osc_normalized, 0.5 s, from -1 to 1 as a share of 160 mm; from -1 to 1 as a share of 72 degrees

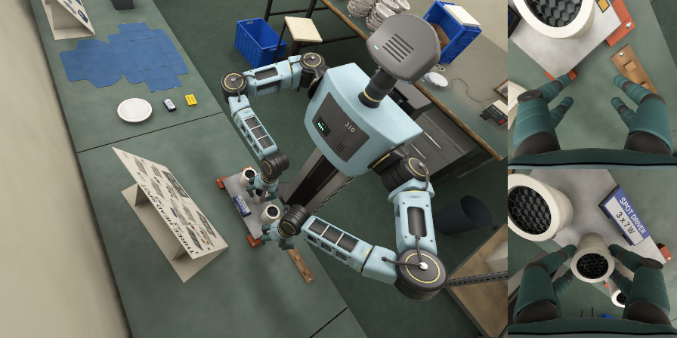R 338 -1 87, 0 0 -100, 73 -69 0, 42, tips 19 -29 130, 19 29 131, -19 28 131, -19 -28 131. L 383 179 76, 1 0 -100, -75 66 -1, 58, tips 19 37 131, 19 -38 132, -19 -38 131, -19 38 131. Base. Camera 720 264 944, -40 -36 -84, -85 50 19

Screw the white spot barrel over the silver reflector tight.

[-0.002, 0.005, -0.002, 0.002, -0.004, -0.793, 0.51, 0.000, 0.000, 0.000, 0.000, 0.000, 0.000, 0.000, 0.000, 0.000, 0.000, 0.000, 0.000, 0.000, 0.000, 0.000, 0.000, 0.000, 0.000, -0.04, 0.000, 0.000, 0.000, 0.000, 0.000, 0.000, 0.000, 0.000, 0.000, 0.000, 0.000, 0.000, 0.000, 0.000, 0.000]
